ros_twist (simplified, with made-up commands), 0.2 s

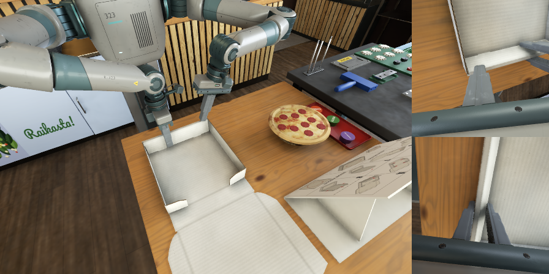R 476 -43 25, 1 0 -100, 100 -5 1, 23. L 485 109 80, -9 -30 -95, -5 -95 31, 0. Base. Camera 1011 -139 571, -63 30 -72, 49 87 -6

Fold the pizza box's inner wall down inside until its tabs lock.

right_twist: {linear: {x: 0.000, y: 0.004, z: -0.017}, angular: {x: 0.00, y: 0.00, z: 0.00}}
right_gripper: {position: 0.018}
left_twist: {linear: {x: -0.001, y: 0.003, z: -0.073}, angular: {x: 0.00, y: 0.00, z: 0.00}}
left_gripper: {position: 0.000}
cmd_vel: {linear: {x: 0.000, y: 0.000}, angular: {z: 0.00}}
